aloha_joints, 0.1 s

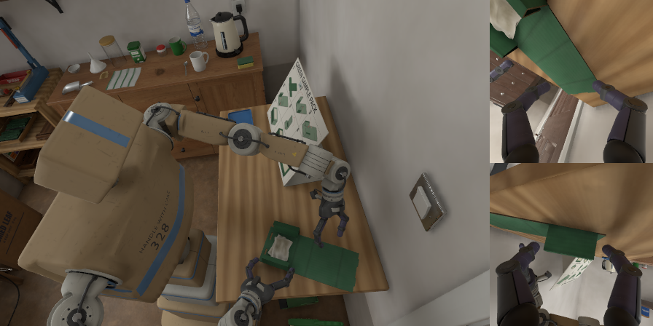R joints 54 45 -71 116 -36 -13 -36, 388 -53 40, 27 78 -57, -96 22 -16, 103, tips 0 -60 146, 0 59 147. L joints 93 -9 -128 18 -44 59 12, 561 40 63, 2 -52 -85, 71 60 -36, 66, tips 0 42 142, 0 -41 143. Torso joints 480. Base. Camera 481 -304 922, -21 58 -79, 98 14 -16
[1.618, -0.156, -2.230, 0.320, -0.764, 1.030, 0.201, 0.52, 0.000, 0.042, 0.142, 0.000, -0.041, 0.143, 0.937, 0.786, -1.243, 2.027, -0.624, -0.222, -0.623, 0.81, 0.000, -0.060, 0.146, 0.000, 0.059, 0.147, 0.480, 0.000, 0.000, 0.000]

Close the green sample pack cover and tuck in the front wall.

[1.619, -0.157, -2.229, 0.321, -0.765, 1.029, 0.200, 0.52, 0.000, 0.041, 0.142, 0.000, -0.041, 0.143, 0.922, 0.756, -1.250, 1.995, -0.601, -0.228, -0.654, 0.81, 0.000, -0.059, 0.146, 0.000, 0.059, 0.147, 0.480, 0.000, 0.000, 0.000]
